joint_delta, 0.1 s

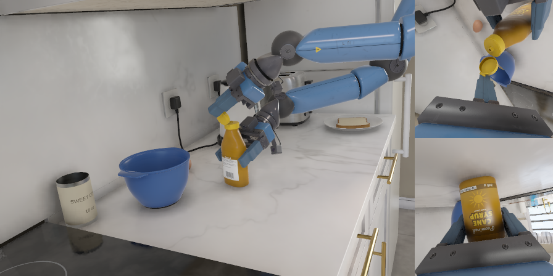R joints 11 21 61 59 -39 -70, 727 -224 76, 82 38 -42, -42 91 0, 75. L joints -31 50 40 5 -37 36, 762 -206 210, 67 -46 -59, 9 83 -55, 0. Torso joints 817. Camera 1008 679 408, -23 -93 -28, -96 27 -11

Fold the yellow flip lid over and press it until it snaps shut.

R499502496501502499494 L487471564481466525500
